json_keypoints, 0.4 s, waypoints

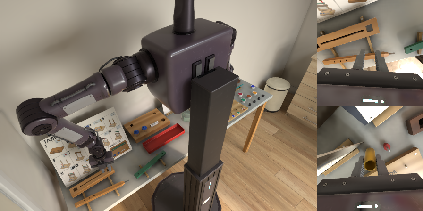R 382 -546 817, 0 0 -100, -51 -86 0, 27. L 188 400 876, 0 0 -100, -38 -92 0, 24. Base. Camera -462 451 1797, 64 -40 -66, -58 -81 -7
{"right": {"points": [381.5, -546.1, 936.8, 393.7, -525.9, 816.8, 369.8, -566.2, 816.8]}, "left": {"points": [188.4, 399.9, 995.6, 180.1, 379.7, 875.6, 196.9, 420.6, 875.7]}, "base": [0.0, 0.0, 0.000]}

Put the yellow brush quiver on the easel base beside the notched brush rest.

{"right": {"points": [380.3, -521.2, 979.8, 385.7, -512.5, 859.9, 375.5, -529.7, 859.8]}, "left": {"points": [188.6, 399.6, 995.8, 180.2, 379.3, 875.8, 197.1, 420.2, 875.9]}, "base": [0.0, -0.1, 0.000]}
